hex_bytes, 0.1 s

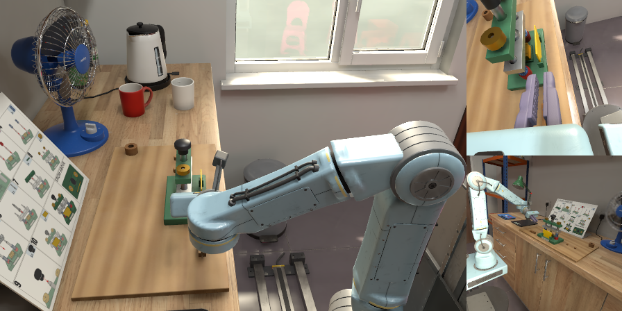R -41 543 680, -8 43 90, 100 1 9, 8. Base. Camera 664, 1 54 84, 100 -1 0

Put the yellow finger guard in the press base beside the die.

83D8097978007C27FC555800800800
